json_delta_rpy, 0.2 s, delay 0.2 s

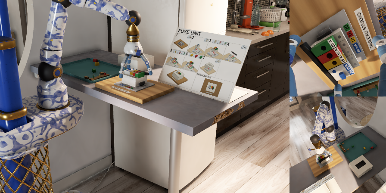R 359 -246 93, 0 -1 -100, -51 86 0, 142, tips 0 -84 145, 70 40 147, -73 43 145. Base. Camera -803 -1394 614, 68 63 -37, 68 -73 1

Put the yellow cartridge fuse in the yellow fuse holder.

{"arm": {"position": {"x": -0.4, "y": 6.4, "z": 28.1}, "rotation": {"roll": 0.0, "pitch": 0.0, "yaw": -0.2}, "thumb": {"thumb_x": 0.0, "thumb_y": 3.8, "thumb_z": 1.2}, "index": {"index_x": -0.9, "index_y": -0.4, "index_z": 0.3}}}
